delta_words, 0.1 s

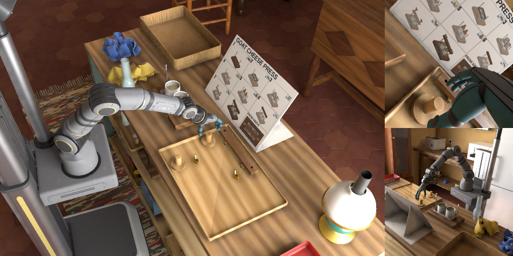R 74 1204 1075, 0 100 0, 88 0 48, 65, tips 12 0 105, 18 78 105, 3 78 106. Camera 2084, 0 74 67, 100 -1 0

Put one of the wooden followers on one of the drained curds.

R down 4 close 1t500500500i500499500m500499500
